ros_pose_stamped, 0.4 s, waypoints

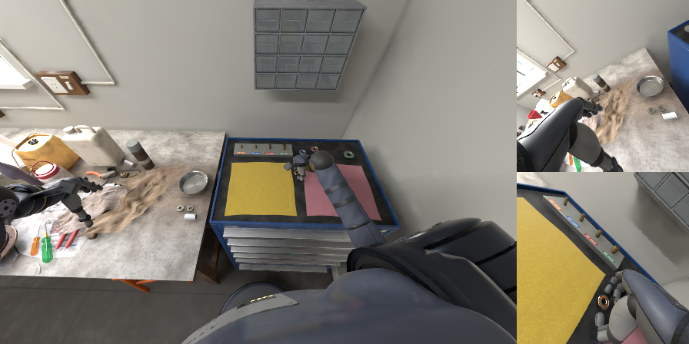R 507 -348 957, 0 0 -100, 98 -20 0, 23, tips 16 21 107, 17 73 108, 6 44 75, -10 40 66, -21 39 59. L 503 336 1126, 0 0 -100, -100 0 0, 96, tips 15 12 123, 21 -106 124, 4 -106 125, -13 -107 122, -28 -104 102. Base. Head -20 52. Camera 121 -26 1576, 58 -21 -79, -34 -94 0
right_pose: {position: {x: 0.5071, y: -0.3482, z: 0.9570}, orientation: {x: -0.775, y: -0.632, z: 0.000, w: 0.002}}
right_gripper: {position: 0.0228}
right_thumb: {thumb_x: 0.0164, thumb_y: 0.0207, thumb_z: 0.1069}
right_index: {index_x: 0.0166, index_y: 0.0735, index_z: 0.1079}
right_middle: {middle_x: 0.0060, middle_y: 0.0436, middle_z: 0.0746}
right_ring: {ring_x: -0.0096, ring_y: 0.0401, ring_z: 0.0657}
right_little: {little_x: -0.0214, little_y: 0.0389, little_z: 0.0591}
left_pose: {position: {x: 0.5031, y: 0.3357, z: 1.1256}, orientation: {x: 0.707, y: -0.707, z: 0.000, w: 0.000}}
left_gripper: {position: 0.0960}
left_thumb: {thumb_x: 0.0150, thumb_y: 0.0120, thumb_z: 0.1231}
left_index: {index_x: 0.0211, index_y: -0.1057, index_z: 0.1242}
left_middle: {middle_x: 0.0039, middle_y: -0.1062, middle_z: 0.1253}
left_ring: {ring_x: -0.0126, ring_y: -0.1069, ring_z: 0.1215}
left_little: {little_x: -0.0282, little_y: -0.1044, little_z: 0.1022}
base: {forward: 0.0000, left: 0.0000, turn_left: 0.000}
head: {pan: -0.349, tilt: 0.906}

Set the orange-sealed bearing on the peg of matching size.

right_pose: {position: {x: 0.5071, y: -0.3480, z: 0.9536}, orientation: {x: -0.775, y: -0.632, z: 0.000, w: 0.001}}
right_gripper: {position: 0.0197}
right_thumb: {thumb_x: 0.0173, thumb_y: 0.0248, thumb_z: 0.1066}
right_index: {index_x: 0.0167, index_y: 0.0692, index_z: 0.1083}
right_middle: {middle_x: 0.0058, middle_y: 0.0436, middle_z: 0.0741}
right_ring: {ring_x: -0.0096, ring_y: 0.0402, ring_z: 0.0656}
right_little: {little_x: -0.0213, little_y: 0.0389, little_z: 0.0590}
left_pose: {position: {x: 0.5031, y: 0.3359, z: 1.1255}, orientation: {x: 0.707, y: -0.707, z: 0.000, w: 0.000}}
